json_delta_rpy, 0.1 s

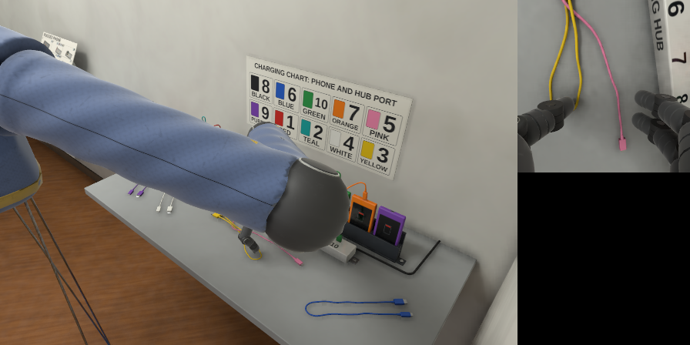R 633 -371 895, 21 -6 -98, 95 -23 22, 72, tips 0 -48 177, 15 47 178, -15 47 178. Base. Camera 39 -950 1661, 58 61 -54, 73 -69 1

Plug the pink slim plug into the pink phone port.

{"arm": {"position": {"x": 0.4, "y": 0.0, "z": -4.4}}}
